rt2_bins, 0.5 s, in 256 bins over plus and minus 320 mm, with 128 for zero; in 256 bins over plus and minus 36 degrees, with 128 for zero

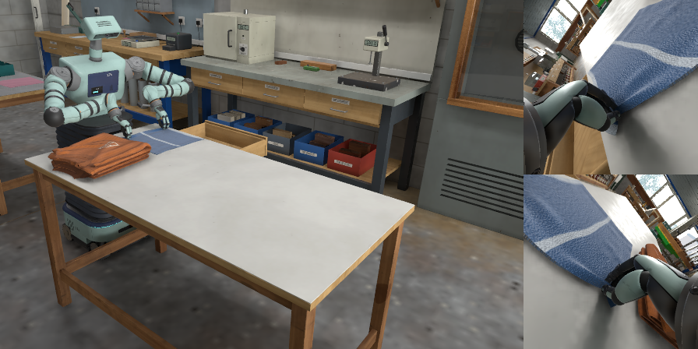R 438 -98 812, 7 0 -100, 100 0 7, 0, tips 14 37 101, 17 50 104, 4 49 103. L 442 132 813, 7 0 -100, -100 1 -7, 1, tips 15 -36 101, 18 -49 104, 3 -49 103. Base. Camera 2297 -1364 1575, -56 72 -40, 78 63 3

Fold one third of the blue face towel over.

0 129 128 128 128 122 128 255 129 132 125 128 125 127 128 126 127 129 128 128 128 122 128 255 128 126 127 128 130 127 128 130 128 128 128 128
